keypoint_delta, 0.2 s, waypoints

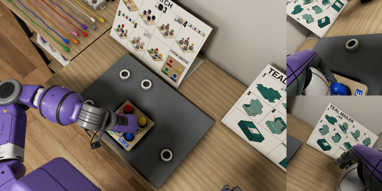R 180 719 17, 0 100 0, 77 0 63, 96, tips 15 -12 123, 21 106 124, 4 106 125, -13 107 122. L -57 912 261, 0 100 0, -99 0 -16, 12, tips 15 -28 125, 15 -66 126, 6 -44 63, -10 -43 56. Base. Camera 987, 0 91 42, 100 0 0

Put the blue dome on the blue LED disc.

R500500500 L500499500496501499505501501t500500500i500499500m500500500r500500500 B500500500
